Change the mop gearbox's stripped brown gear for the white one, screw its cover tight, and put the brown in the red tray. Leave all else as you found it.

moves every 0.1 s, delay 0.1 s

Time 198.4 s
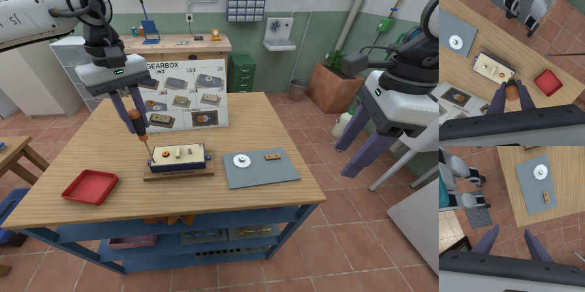C545 R572574312500600500531500595071e626527264 L445575343500600500416500446029e396517286

L499500501500558500500
L499500501500557500500
L499500501500557500500
L500500501500558500500e500502500
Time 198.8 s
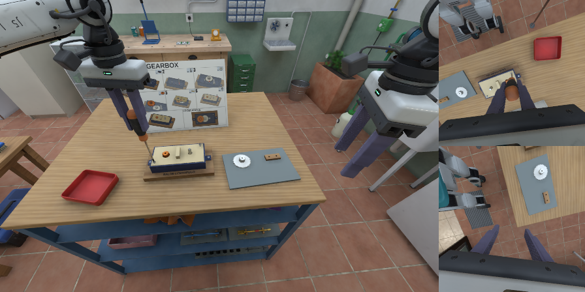C545 R572574312500600500531500595071e626527264 L444575343500600500405500531029e396520287

L500500501500558500500
L500500501500558500500
L500500501500558500500
L500500501500558500500
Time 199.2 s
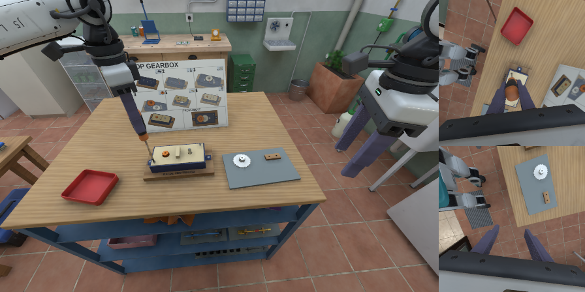C545 R572574312500600500531500595071e626527265 L444575344500600500465500594029e396521288

L501500501500558500500e501501501
L501500501500558500500
L501499501500558500500
L501500500500558500500
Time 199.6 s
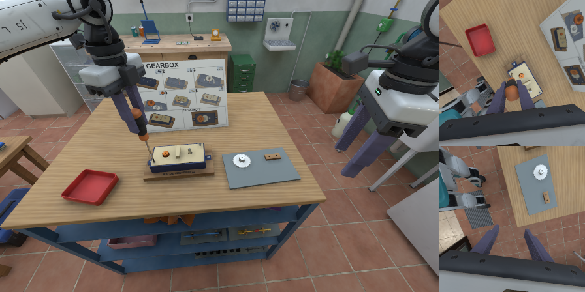C545 R572574312500600500531500595071e626527265 L445575344500600500550500586029e397522288

L501500499500557500500
L501500499500557500500e500500500
L501500500500554500500
L501502500500534500500
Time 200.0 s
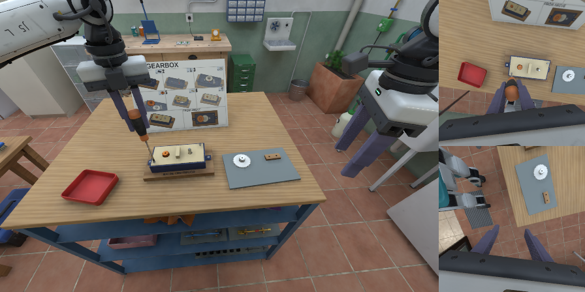C545 R572574312500600500531500595071e626527265 L445575344500600500599500517029e397523288

L500504500500507500500
L500503500500477500500
L499503501500453500500
L499502501500443500500
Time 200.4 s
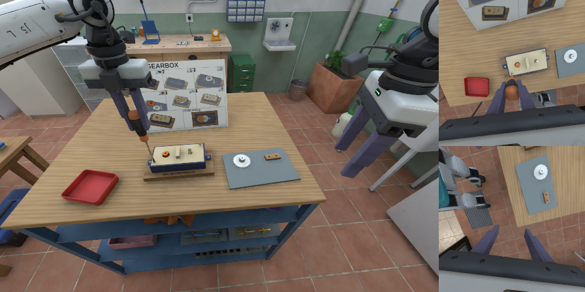C545 R572574312500600500531500595071e626527265 L445576344500600500599500513029e397524289

L499502500500442500500
L499502500500441500500e498495497
L499502500500441500500
L499502500500441500500
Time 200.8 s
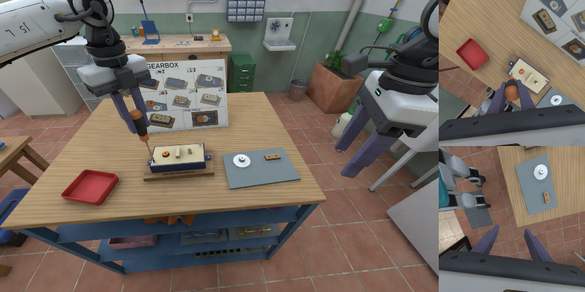C545 R572574312500600500531500595071e626527265 L445576344500600500545500590029e397522288

L499502500500441500500
L499502499500441500500
L499502499500441500500
L499502499500441500500e498495497
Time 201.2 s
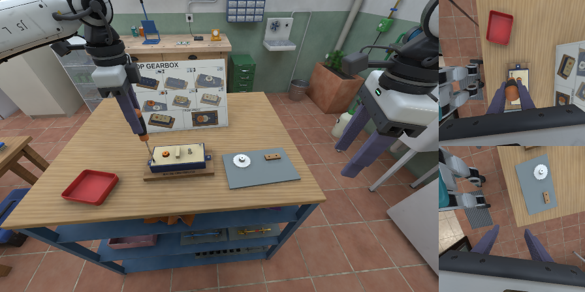C545 R572574312500600500531500595071e626527265 L444576344500600500459500591029e396521288

L500502499500441500500
L500502499500441500500
L500502499500442500500
L500502500500442500500
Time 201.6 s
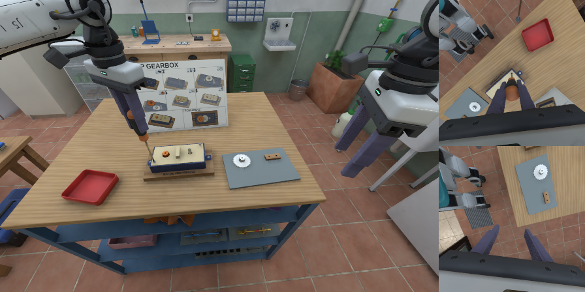C545 R572574312500600500531500595071e626527265 L444576343500600500403500525029e396519287

L501502500500441501500e501494499
L501502500500441501500
L501502500500441500500
L500502500500441500500
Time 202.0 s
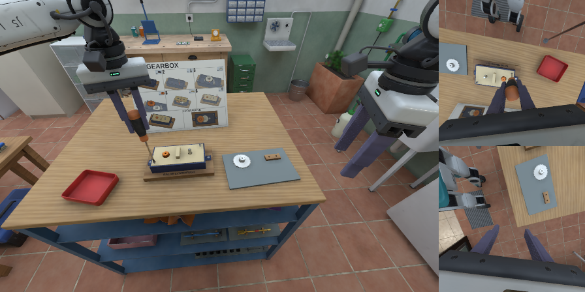C545 R572574312500600500531500595071e626527265 L445576343500600500419500441029e396517287

L500502500500441500500e501494498
L501502500500441500500
L501502501500445500500
L500502501500466500500
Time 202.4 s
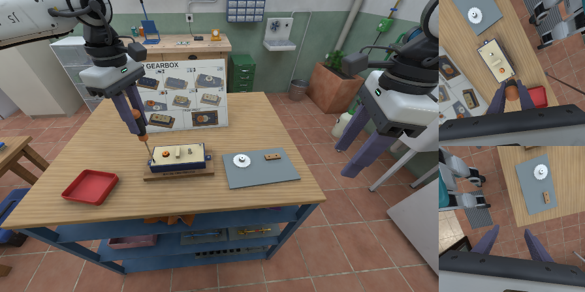C545 R572574312500600500531500595071e626527265 L445575343500600500494500400029e397515286

L500502500500488500500
hold
hold
L500500500
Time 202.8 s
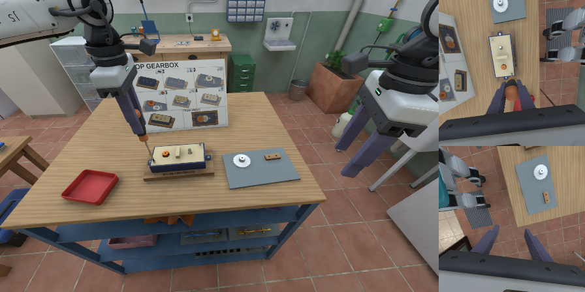C545 R572574312500600500531500595071e626527265 L445575343500600500514500401029e397515286

L500498500499504500500
L500498500500524500500
L499499499500546500500
L499499499500556500500e499503501
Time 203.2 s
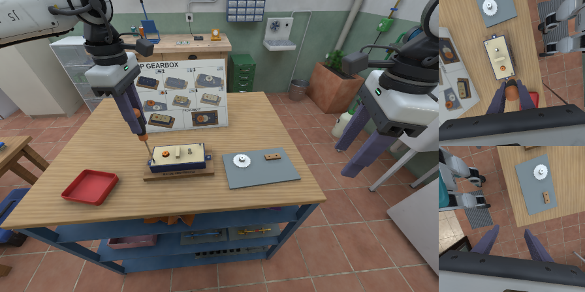C545 R572574312500600500531500595071e626527265 L445575343500600500478500403029e397516286

L499500500500558500500
L499500500500558500500
L499500500500558500500
L499500501500558500500
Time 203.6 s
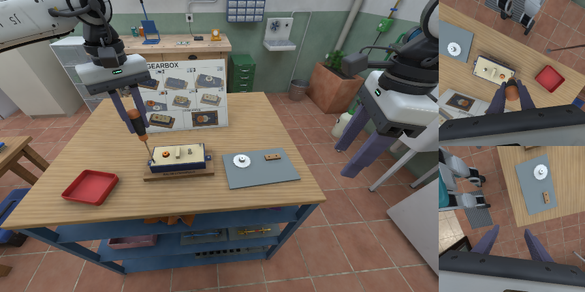C545 R572574312500600500531500595071e626527265 L445575343500600500410500456029e396518287

L499500501500558500500e499501499
L499500501500557500500
L499499501501557500500
L499500501500558500500
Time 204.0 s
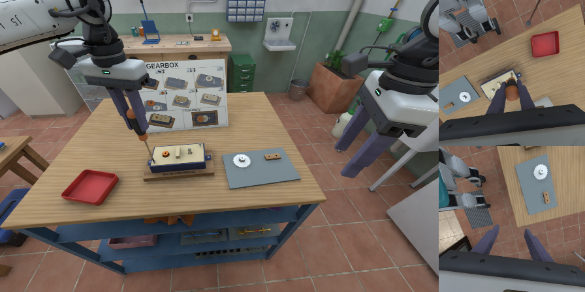C545 R572574312500600500531500595071e626527265 L444575343500600500409500541029e396519287

L500500501500558500500
L500500501500558500500
L500500501500558500500
L501500501500558500500e501501501
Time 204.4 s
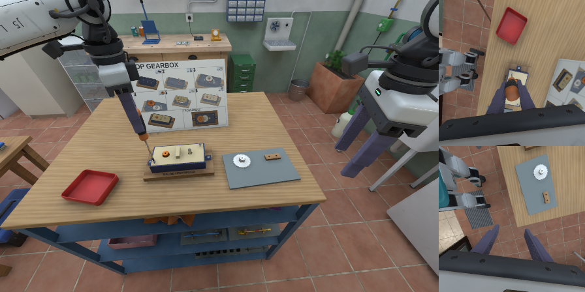C545 R572574312500600500531500595071e626527265 L444575344500600500475500597029e396522288

L501500501500558500500
L501500501500558500500
L501500500500558500500
L501500500500558500500
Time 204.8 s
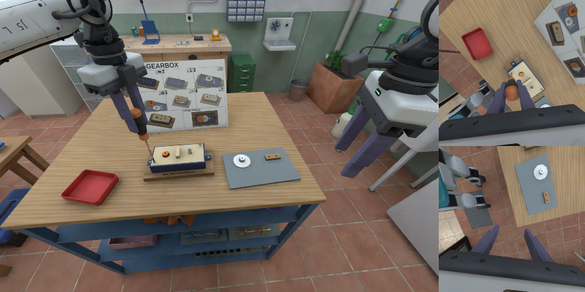C545 R572574312500600500531500595071e626527264 L445575344500600500560500580029e397523288

L501500500500558500500
L501499499500557500500e500500500
L501500499500553500500
L501502500500533500500
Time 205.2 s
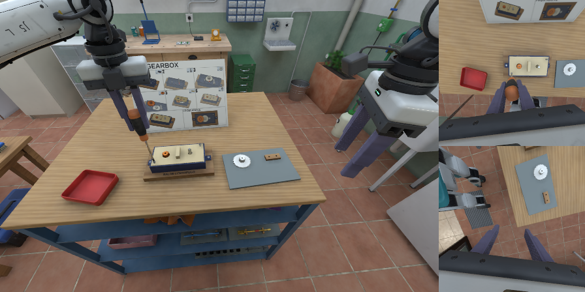C545 R572574312500600500531500595071e626527265 L445575344500600500600500507029e397524289

L500504500500508500500
L500503500500478500500
L499503501500453500500
L499502501500443500500
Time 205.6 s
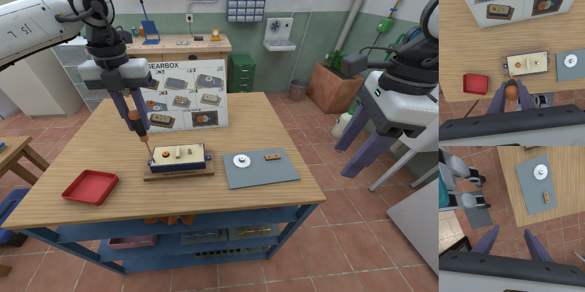C545 R572574312500600500531500595071e626527265 L445576344500600500595500532029e397524289

L499502501500441500500e499496498
L499502500500441500500
L499502500501441500500
L499502500501441500500
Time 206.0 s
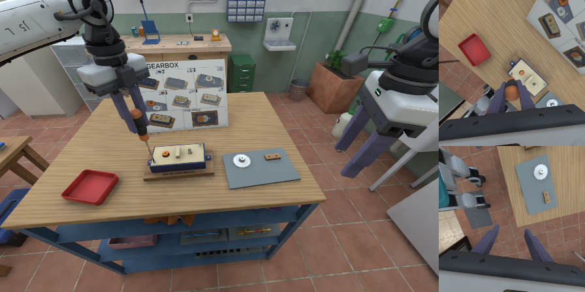C545 R572574312500600500531500595071e626527265 L445575344500600500545500589029e397523288

L499502500500441500500
L499502500500441500500e498495497
L499502499500441500500
L499502499500441500500
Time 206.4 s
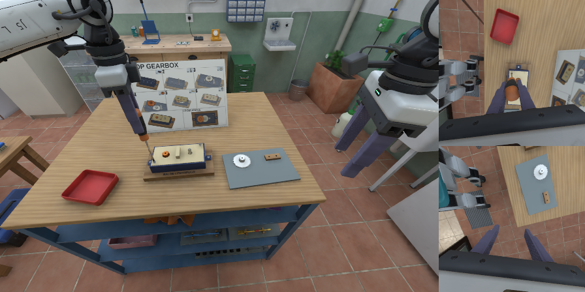C545 R572574312500600500531500595071e626527265 L444575344500600500449500586029e396521288

L499502499500441500500
L500502499500441500500
L500502499500441500500e499495498
L500502499500441500500
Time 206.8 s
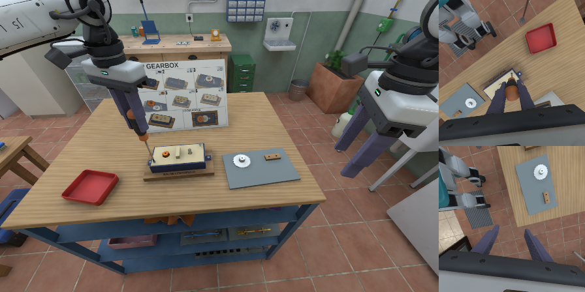C545 R572574312500600500531500595071e626527265 L444575343500600500401500515029e396519287

L500502500500441500500
L501502500500441500500
L501502500500441501500
L501502500500442500500e502493499
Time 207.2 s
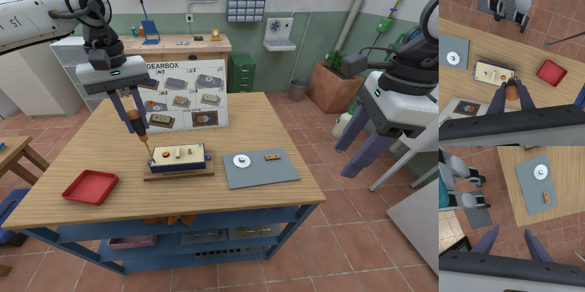C545 R572574312500600500531500595071e626527265 L445575343500600500427500432029e396518287

L500502500500442500500
L501502501500441500500
L501502501500445500500
L500502501500466500500
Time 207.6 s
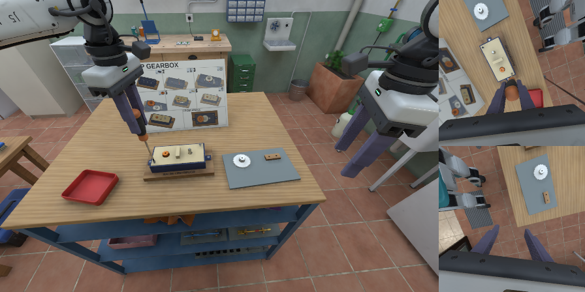C545 R572574312500600500531500595071e626527265 L445575343500600500504500400029e397515286

L500502500500488500500
hold
hold
L500500500
L500498500500504500500
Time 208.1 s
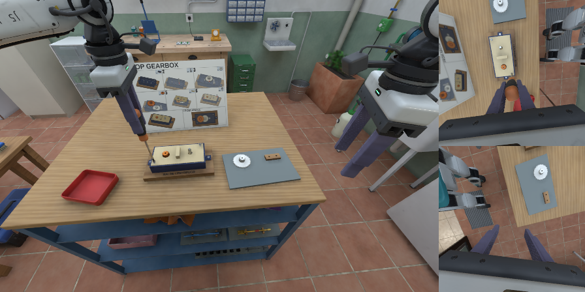C545 R572574312500600500531500595071e626527265 L445575343500600500514500401029e397515286

L499498500500524500500
L499498500500546500500
L499499499500556500500e500501501
L499500499500558500500
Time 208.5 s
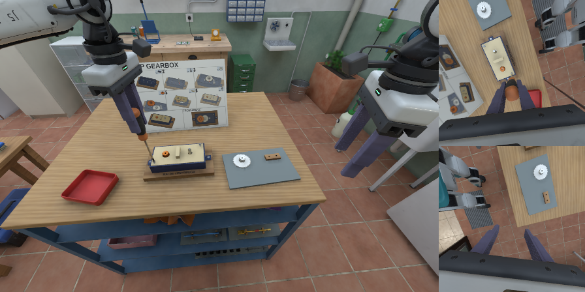C545 R572574312500600500531500595071e626527265 L445574343500600500467500406029e397516286

L499500500500558500500
L499500500500558500500
L499500501500558500500
L499500501500558500500
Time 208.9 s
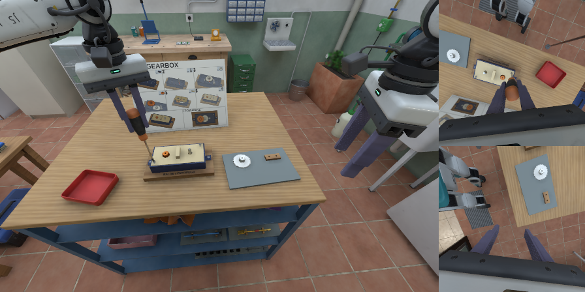C545 R572574312500600500531500595071e626527264 L445575343500600500406500466029e396518287

L499500501500557500500
L499500500500557500500e499503500
L499500501500558500500
L500500501500558500500
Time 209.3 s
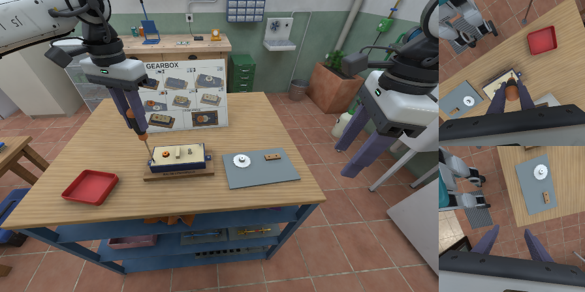C545 R572574312500600500531500595071e626527264 L444575343500600500409500542029e396520287

L501500501500558500500
L501500501500558500500e501501501
L500500501500558500500
L500499501500558500500
